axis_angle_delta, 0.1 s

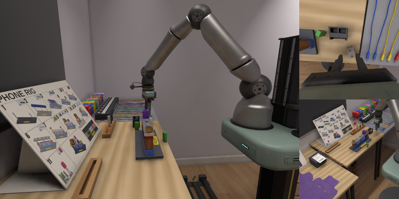R 475 -264 872, 1 0 -100, 15 -99 0, 41. Base. Camera 548 654 1129, -9 -98 -20, -100 9 -1

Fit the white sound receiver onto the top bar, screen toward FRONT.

position: -0.1 -0.7 -1.1; rotation: -0.02 0.04 1.00 10.0
base: 0.0 0.0 0.0
